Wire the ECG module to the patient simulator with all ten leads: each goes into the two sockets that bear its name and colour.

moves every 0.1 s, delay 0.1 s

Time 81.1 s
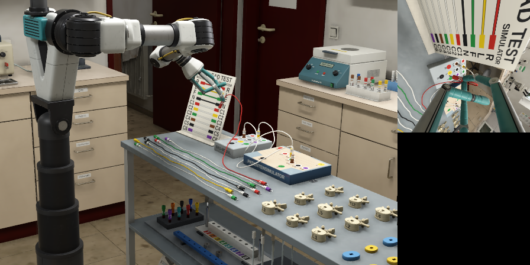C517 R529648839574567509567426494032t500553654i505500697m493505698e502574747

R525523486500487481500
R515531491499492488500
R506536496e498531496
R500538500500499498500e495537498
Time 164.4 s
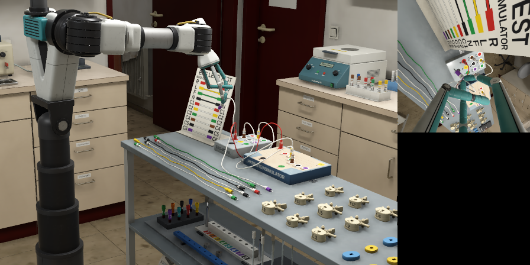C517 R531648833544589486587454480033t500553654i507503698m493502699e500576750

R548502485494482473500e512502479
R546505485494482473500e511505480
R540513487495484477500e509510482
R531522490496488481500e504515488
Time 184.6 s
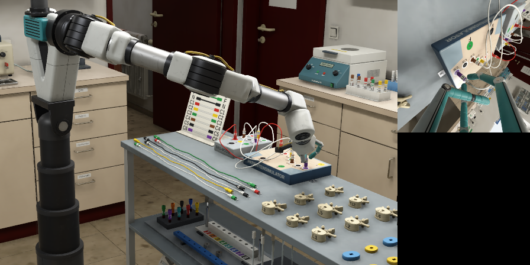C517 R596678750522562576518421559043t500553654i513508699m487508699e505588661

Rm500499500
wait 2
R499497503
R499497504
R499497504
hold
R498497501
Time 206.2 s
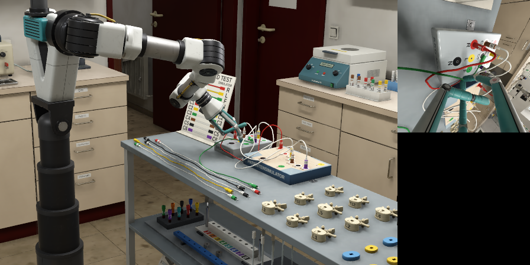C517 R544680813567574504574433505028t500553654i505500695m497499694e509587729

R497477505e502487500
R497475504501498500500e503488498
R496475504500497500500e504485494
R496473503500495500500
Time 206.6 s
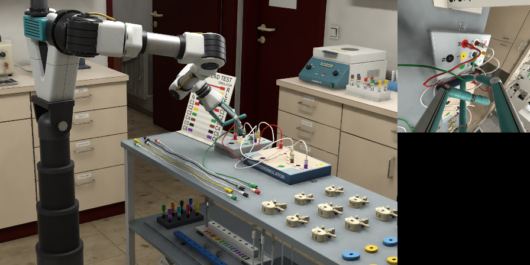C517 R543672815567574506574433506028t500553654i505500695m497499694e510582728

R496470504500493500500
R495469504500491500500
R494468503500490500500
R493469501500489499500e506481481
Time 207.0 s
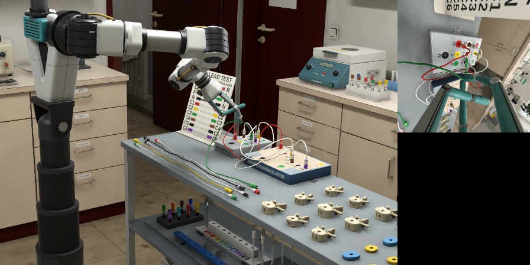C517 R542662817566574513573433514028t500553654i505500695m497499694e512576724

R492469500500488499500e505479480
R491470498500487500500
R490469497500486500500
R490473495500486500500
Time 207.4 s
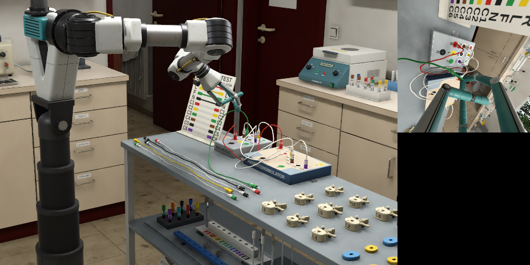C517 R539651817563574523570433525028t500553654i505500695m497499694e514568716

R491475495500487500500
R493479496500490500500
R494484498500492500500
hold
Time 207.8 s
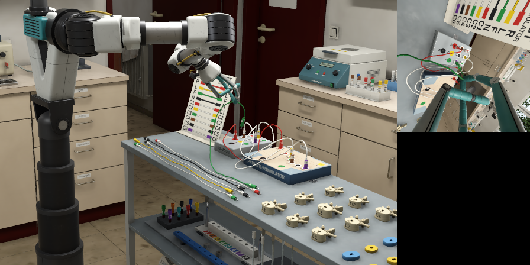C517 R537644816560574531566433533028t500553654i505500695m497499694e515565709

R497495500
hold
hold
hold
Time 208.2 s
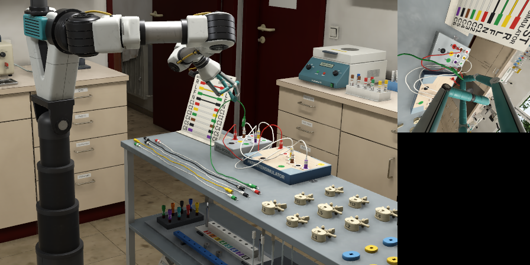C517 R536643816559574533565433535028t500553654i505500695m497499694e515564707

hold
hold
hold
hold
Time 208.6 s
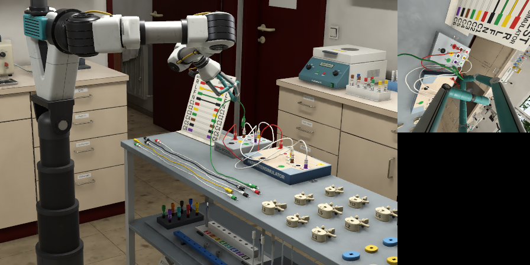C517 R536643816559574533565433535028t500553654i505500695m497499694e515564707

hold
hold
hold
hold
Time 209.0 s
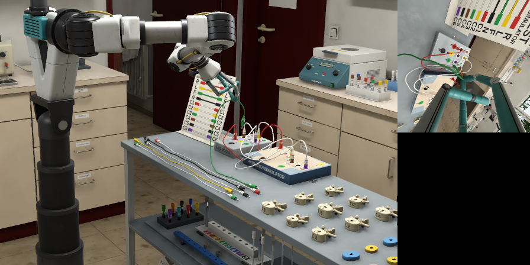C517 R536643816559574533565433535028t500553654i505500695m497499694e515564707

R493500502499496500500
R488501503499491500500
R481501505500486500500
R476502506500483500500
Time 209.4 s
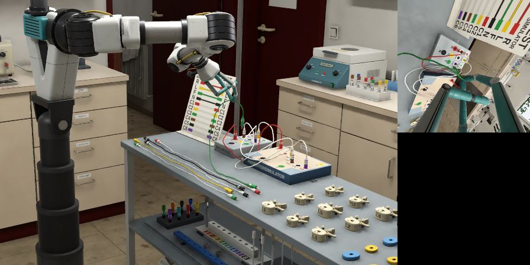C517 R533644817556574537562433541028t500553654i505500695m497499694e515564706

R473503507500481500500
R472504508500480500500e501500486
R471504509500479500500
R470504510500479500500
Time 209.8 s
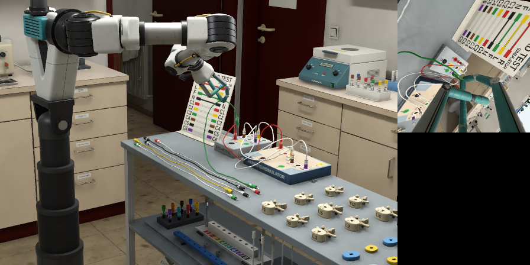C517 R524645820547574548552433553028t500553654i505501695m497499694e515565703

R470505512500479500500
R470507515500479501500
R469508518500479500500e501499502
R469509521500479500500e501498507
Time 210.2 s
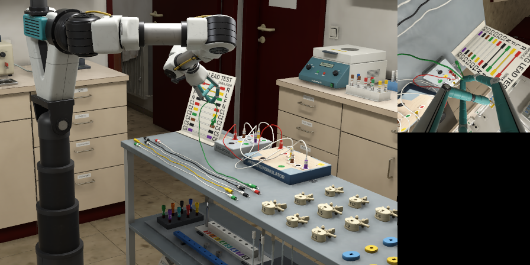C517 R512648826531575559535433566028t500553654i505501695m497499694e515566701

R468510524500478500500e500500511
R468512526500479501500e500501515
R466512527500479501500e498501520
R467512529500479500500
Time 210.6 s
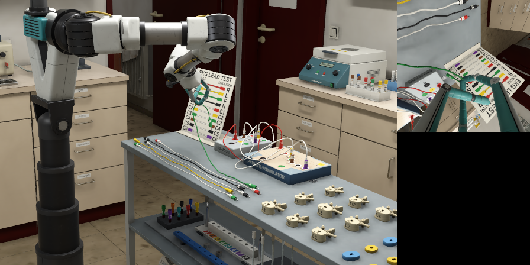C517 R500652836515575565517433573028t500553654i504501695m497499694e515565708

R466514529500479500500
R466513530500479500500
R467513530500479500500
R468513529500479500500
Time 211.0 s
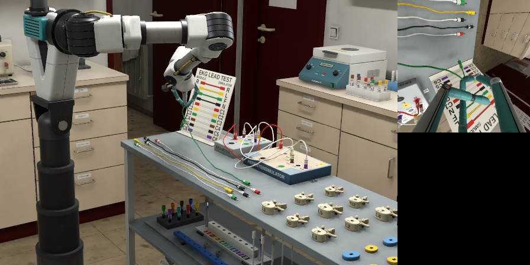C517 R487657846498575566497434575028t500553654i505501696m497499694e513565719

R473513524500483500500
R480512518500488500500
R488513510
R493514506
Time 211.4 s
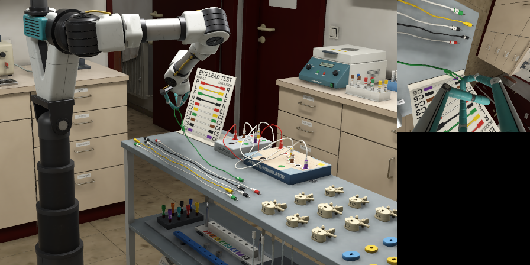C517 R479662853487575565485434573028t500553654i504501696m497499694e510564729

R495515503e499514505
R497515501
R501512495
R506510489
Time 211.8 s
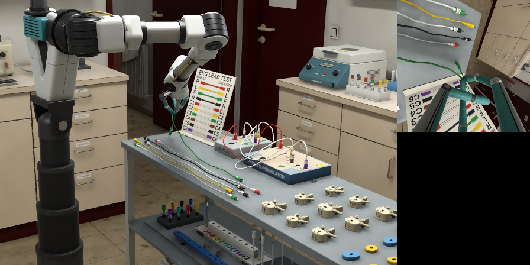C517 R478668854487575565485434573028t500553654i505501696m497499694e510569730

R510507484
R510508482
R510511481
R511514482
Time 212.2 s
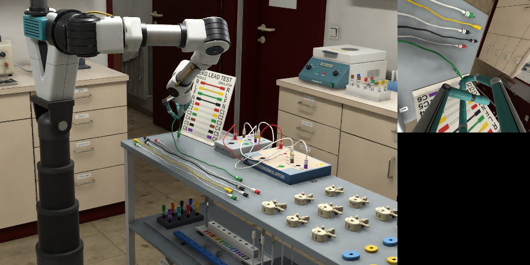C517 R482671848487575565485434573028t500553654i504501696m497499694e512572724

R511516482
R511517483
R509519484
R509519486
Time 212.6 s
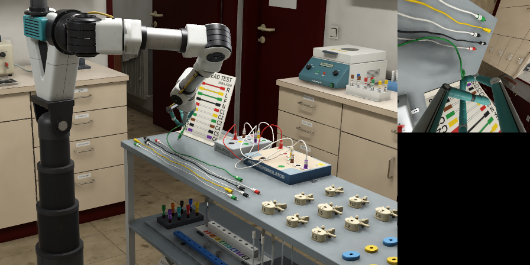C517 R486677842487575565485434573028t500553654i504501696m497499694e513576718

R507521487
R507521488
R506521489
R505520491
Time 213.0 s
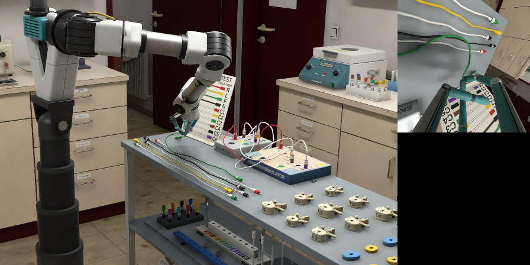C517 R489684838487575565485434573028t500553654i504501696m497499694e513581715

R502519493
R502516494
R501510496
R500505498
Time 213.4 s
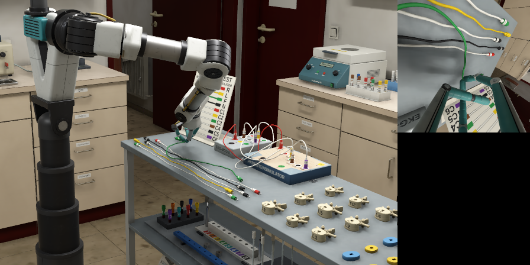C517 R491691835486575565485434573028t500553654i504501696m497499694e512587712

hold
hold
hold
hold
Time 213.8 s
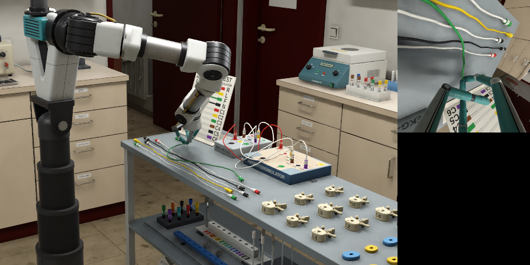C517 R491692835487575565485434573028t500553654i504501696m497499694e512588712

Ri503505502m496509504
Ri507506503m492509505
Ri508505503m491507505
Rm493503503
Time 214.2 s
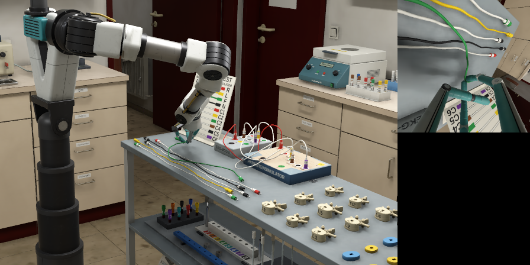C517 R491692835487575565485434573037t500553654i510507698m492506698e512588712

hold
hold
hold
hold
hold
